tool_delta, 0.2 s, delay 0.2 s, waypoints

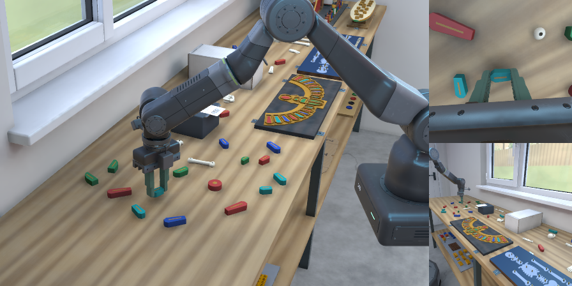R -116 802 1270, 0 100 0, 73 0 69, 31. Base. Camera 833, 2 47 88, 100 -3 0

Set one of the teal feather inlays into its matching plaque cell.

R502557440500499500492
